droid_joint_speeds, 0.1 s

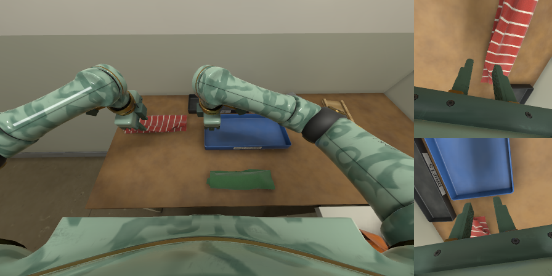R joints 71 13 -71 104 101 -134 39, 460 -16 142, 25 -2 -97, -97 -1 -25, 33. L joints 63 52 -60 122 99 -117 10, 458 236 142, 25 1 -97, 97 0 25, 32. Torso joints 324. Base. Head 0 58. Camera 141 0 545, 53 0 -85, 0 -100 0

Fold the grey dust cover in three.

[0.01, -0.02, -0.01, -0.01, 0.01, -0.01, 0.01, 0.70, -0.01, 0.02, 0.01, 0.01, -0.01, 0.02, -0.02, 0.71, 0.000, 0.038, -0.234, -0.01, 0.00, 0.00]
